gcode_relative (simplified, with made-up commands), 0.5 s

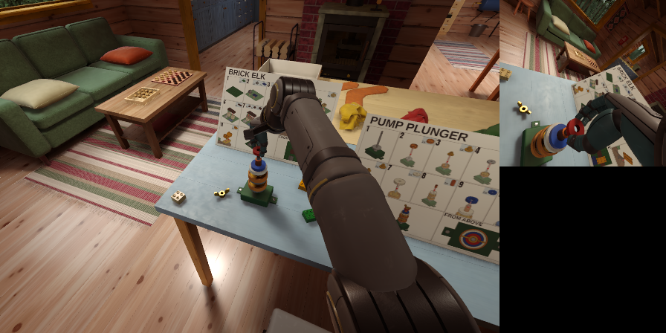R 436 333 981, 0 0 -100, 74 67 0, 24, tips 13 19 104, 20 56 105, 5 56 105. Base. Head 22 44. Camera 16 190 1341, 67 27 -69, 37 -93 0

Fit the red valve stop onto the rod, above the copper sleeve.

G91 G1 X2.3 Y0.9 Z-6.3 A0.0 B0.0 C0.0 S8.7
